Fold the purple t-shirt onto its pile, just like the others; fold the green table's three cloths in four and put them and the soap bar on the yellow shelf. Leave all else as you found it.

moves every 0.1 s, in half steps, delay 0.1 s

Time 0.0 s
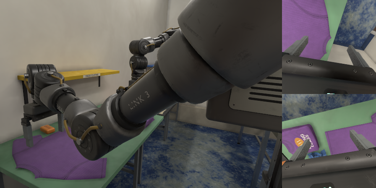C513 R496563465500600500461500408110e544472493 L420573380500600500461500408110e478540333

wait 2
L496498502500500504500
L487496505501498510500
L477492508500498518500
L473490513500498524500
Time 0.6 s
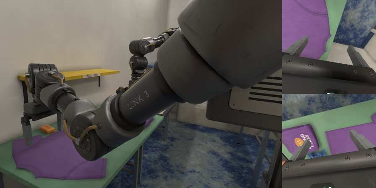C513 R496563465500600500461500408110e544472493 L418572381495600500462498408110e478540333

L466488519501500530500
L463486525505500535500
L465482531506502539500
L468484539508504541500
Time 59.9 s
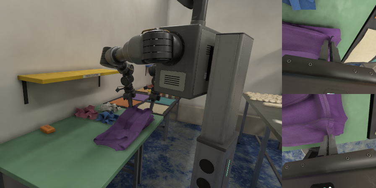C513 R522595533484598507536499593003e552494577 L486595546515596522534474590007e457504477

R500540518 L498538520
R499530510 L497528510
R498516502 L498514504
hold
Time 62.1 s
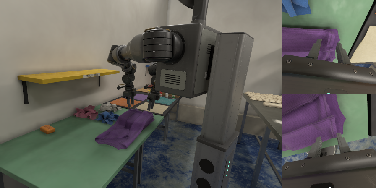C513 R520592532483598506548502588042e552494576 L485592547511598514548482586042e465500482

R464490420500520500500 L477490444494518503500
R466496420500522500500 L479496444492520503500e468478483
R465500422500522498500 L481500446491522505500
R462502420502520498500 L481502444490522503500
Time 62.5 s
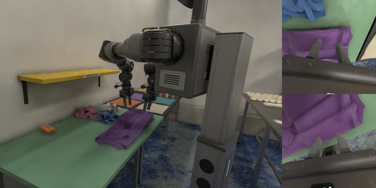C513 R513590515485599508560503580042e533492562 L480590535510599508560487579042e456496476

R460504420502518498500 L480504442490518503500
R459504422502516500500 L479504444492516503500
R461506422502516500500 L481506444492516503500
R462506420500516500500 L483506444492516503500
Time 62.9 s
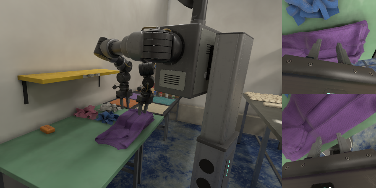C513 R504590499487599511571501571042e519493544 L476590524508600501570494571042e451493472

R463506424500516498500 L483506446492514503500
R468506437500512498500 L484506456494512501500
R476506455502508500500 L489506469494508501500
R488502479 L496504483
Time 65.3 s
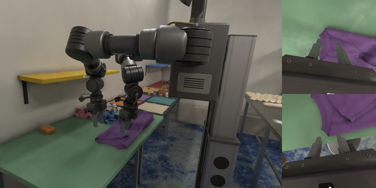C513 R483592438484598507539500592042e474497483 L447592453509600497538499592042e445492403

hold
hold
hold
hold
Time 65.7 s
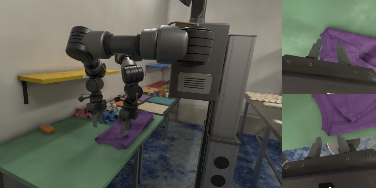C513 R483592438484598507538500592042e474497483 L447592453509600497538500592042e445492403

R500514504502500498490 L502514500500500498490
R499530508502500496500 L504530502502500496500
R501546510503500494500 L506546505505500494500
R499554510505502494500 L504556504505502494500
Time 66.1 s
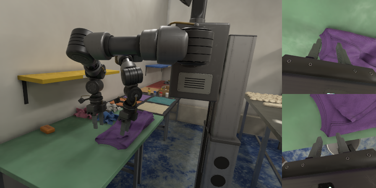C513 R483595439485599508538499592032e474499483 L447595453510599497538499592041e446494403

R499560508505502494500 L504562502504502496500
R502558504 L502558502502500498500
R502548502 L502548500
R502536500 L502534502
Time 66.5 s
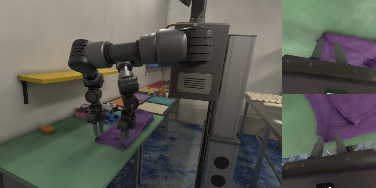C513 R483607440489599510539495592032e476508483 L448607454513599500539495592032e447504404

R500522500 L500522500
R500516500 L500516500
R500512498 L500512498
R500508498 L500508500
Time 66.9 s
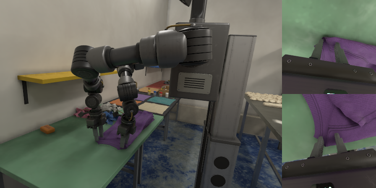C513 R483613441489599510539495592032e477512483 L448613454513599500539495592032e448508405

R500504500 L500504500
hold
hold
R503504506 L501504506
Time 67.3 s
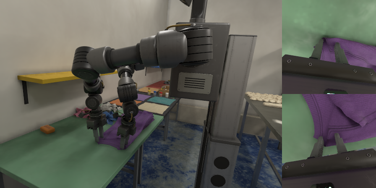C513 R483614440489599510539495592032e477513482 L448614454513599500539495592032e448509405

R507504513 L505504513
R506504517 L507504515
R504504517 L507504515
L505504511
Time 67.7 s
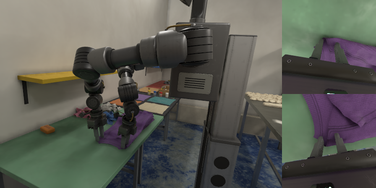C513 R484614442489599510539495592032e477513484 L449614455513599500538495592032e449509406

R501504506
hold
hold
hold
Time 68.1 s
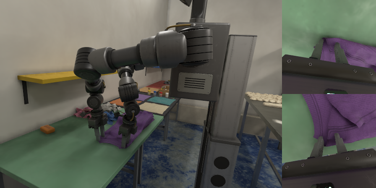C513 R484614443489599510539495592032e477513485 L449614457513599500538495592032e449509408

R500504502500500500497 L502504500500500498497
hold
hold
R500504502500500500497 L500504500500500500497
hold
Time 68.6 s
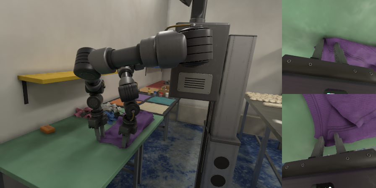C513 R484614443489599510539495592029e477513485 L449614457513599501538494592029e449509407

R498504500500500500497 L500504498498500500497
hold
R498504500500500500497 L500504498500500500497
hold
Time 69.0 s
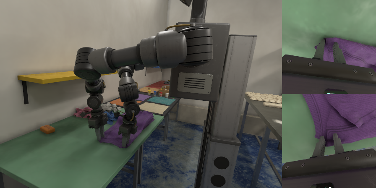C513 R484614443489599511539495592024e477513485 L449614457513599500538495592024e449509407

R498504500500500500497 L500504498498500500497
hold
R498504500498500500497 L500504500498500500497
hold
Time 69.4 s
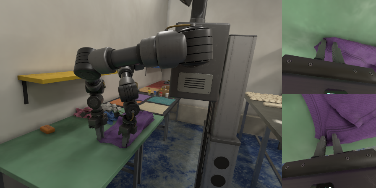C513 R484614444489599511539494592019e477513485 L449614457513599500538495592018e449509408

R498504500500500500497 L498504498500500500497
hold
R498504498500500500497 L498504496500500500497
hold
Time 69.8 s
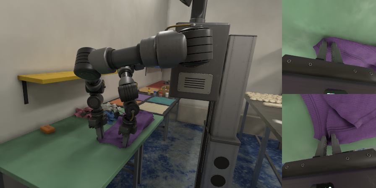C513 R484614444489599511539494592014e477513485 L449614457513599501538494592013e449509407

R500504500498500502497 L500504498498500500497
R500504500
R498504500500500500497 L500506498500500500497
hold
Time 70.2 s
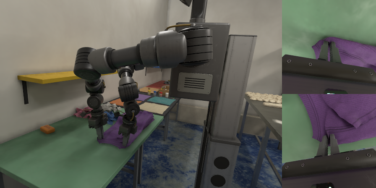C513 R484614444489599510539495592009e476513485 L449614457513599500538495592007e449509407

hold
hold
hold
L498504498498500500500
R500498500 L498498498
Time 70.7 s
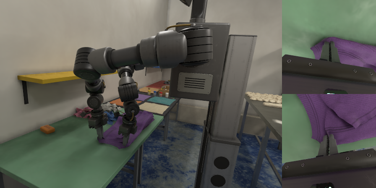C513 R484614444489599511539494592004e477513485 L449614457513599501539494592003e449509407

R500484502498500502500 L500484500
R499466506496500502500 L503466506
R503450512494500501500 L505450515502500498500
R506444519494500501500e487454527 L510444521
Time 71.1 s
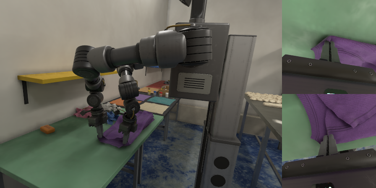C513 R484610444489599509539496592003e476511487 L449610457513599500538495592003e448507407

R508444521496500504500 L510442525
R510446525496500502500 L511446527
R511448527496500500500 L511448529502500498500e503460514
R511452533496500500500e493448533 L513452533504500496500
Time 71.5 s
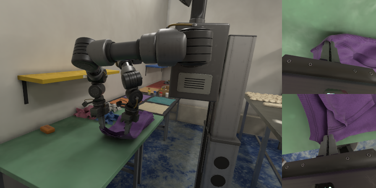C513 R486599448487599505539500592003e473501493 L451599462514599502538493592003e448500408

R515454536496500502500e493438527 L514454538504500496500
R516458538496500500500e495442530 L518458540504500496500
R518462540 L518460542504500496500
R518464546496500500500 L518464546504500496500
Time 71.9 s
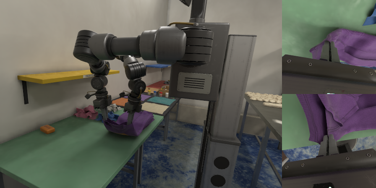C513 R488589455486599502539503592003e472490499 L454589470516599505538490592003e449493412

R517468548 L517468548504500496500
R519472550496500500500 L519472550506500497500
R519476550496500500500 L519476550506500497500
R521480550496500500500 L521478552506500497500
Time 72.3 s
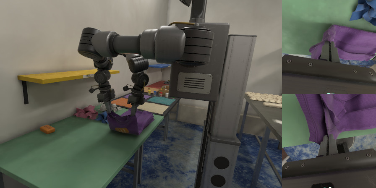C513 R492582465486599500539506592003e472484509 L458582479518598508538485591003e451490417

R521482552496500500500 L521482554506500497500
R519486552 L519486552506500499500
R518490546498500500500 L518488546506500499500
R516494538498498500500e509440509 L516490540504500498500
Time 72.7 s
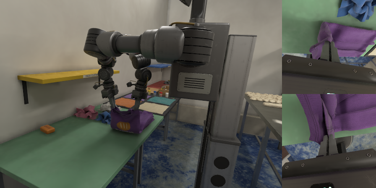C513 R496578476486599497539508592003e474481522 L462578490520597512538481591003e455489424

R517496528498498498500e511370445 L513494531504500498500
R508496525498500500500e520350399 L510496523
R502496520e520392414 L507498515
R497496512e515448451 L505498511502500500500
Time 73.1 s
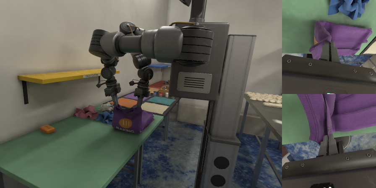C513 R499578483487599495538510592003e477461514 L465577498521597515538478590003e458490429

Re506482482
hold
hold
hold
